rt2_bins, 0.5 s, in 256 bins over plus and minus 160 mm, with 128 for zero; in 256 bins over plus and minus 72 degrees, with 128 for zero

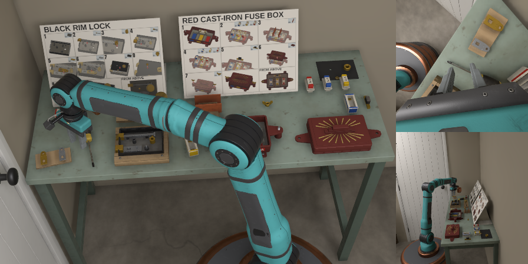R 135 699 96, -11 3 -99, 31 95 -1, 36. Camera -770 -70 1521, 58 22 -78, 31 -95 -4

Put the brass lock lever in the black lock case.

0 101 193 132 127 121 178 171
